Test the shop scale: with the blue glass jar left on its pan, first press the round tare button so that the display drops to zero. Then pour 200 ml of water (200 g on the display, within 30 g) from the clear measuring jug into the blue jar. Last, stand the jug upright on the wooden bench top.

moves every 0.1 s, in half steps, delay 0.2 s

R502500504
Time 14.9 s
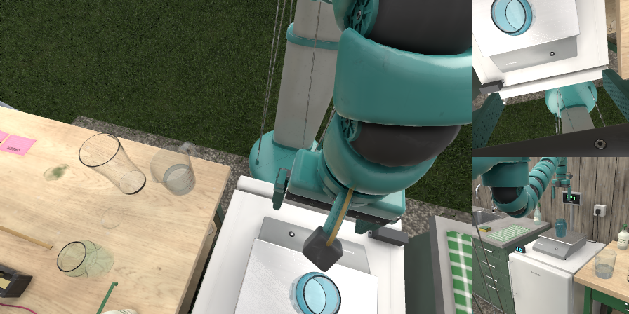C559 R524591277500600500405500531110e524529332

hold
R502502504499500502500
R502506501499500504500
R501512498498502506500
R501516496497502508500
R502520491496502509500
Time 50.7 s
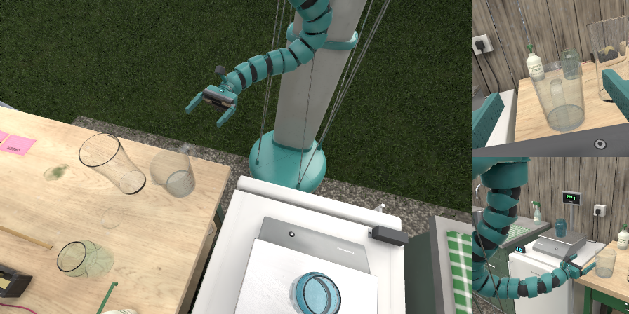C559 R464645373450490414414500551110e548652450

hold
hold
hold
hold
hold
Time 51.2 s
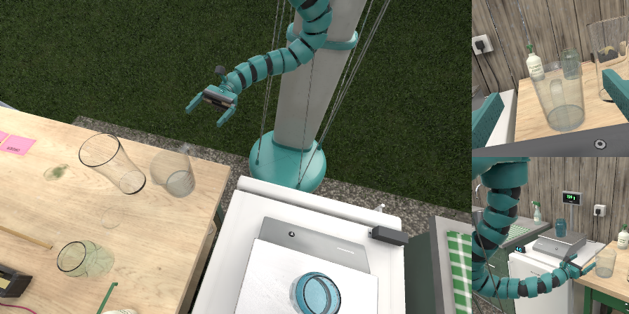C559 R464645373450490414414500551110e548652450

done
